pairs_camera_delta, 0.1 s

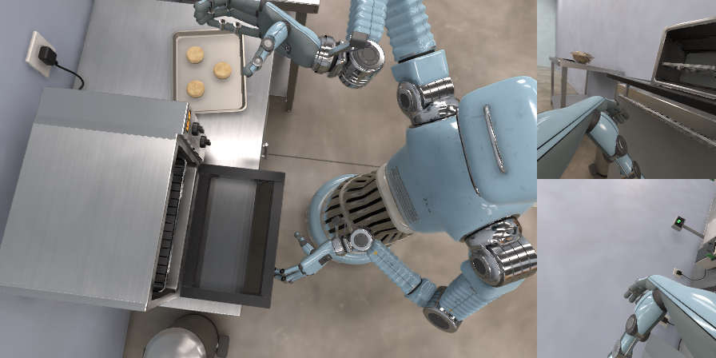R -70 -233 602, -77 57 -29, -61 -79 9, 108, tips 16 23 126, 25 155 127, 7 155 127, -11 156 122, -28 156 103. L 55 234 1160, -64 -29 71, 60 -76 23, 108, tips 16 -23 126, 25 -155 127, 6 -155 127, -11 -156 122, -28 -156 103. Camera 2092, 0 -20 -98

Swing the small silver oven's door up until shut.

R: position x=+0 y=+0 z=+0 rotation rx=+0.0 ry=-0.1 rz=+0.0 | L: position x=-19 y=-3 z=-4 rotation rx=-0.1 ry=+0.1 rz=-0.1
